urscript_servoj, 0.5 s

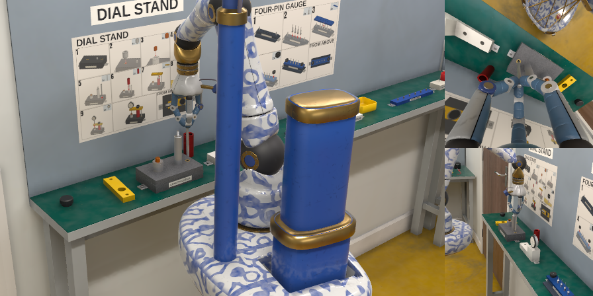R joints -30 14 -32 110 9 58 -109, 460 14 162, 0 0 -100, -23 97 0, 2, tips 0 -8 146, 8 5 146, -8 5 146. Torso joints 475. Base. Camera -1149 717 895, 81 -41 -42, -44 -90 2
servoj([-0.5161, 0.2486, -0.5550, 1.9189, 0.1571, 1.0189, -1.9089])
rq_move(251)
set_thumb([0.000, -0.008, 0.146])
set_index([0.008, 0.005, 0.146])
set_middle([-0.008, 0.005, 0.146])
set_torso([0.475])
set_base([0.000, 0.000, 0.0000])

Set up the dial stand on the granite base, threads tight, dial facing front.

servoj([-0.4942, 0.2619, -0.5480, 1.9330, 0.1864, 0.9955, -1.9420])
rq_move(255)
set_thumb([0.000, 0.004, 0.139])
set_index([-0.008, -0.004, 0.136])
set_middle([0.008, -0.005, 0.136])
set_base([0.000, 0.000, 0.0001])
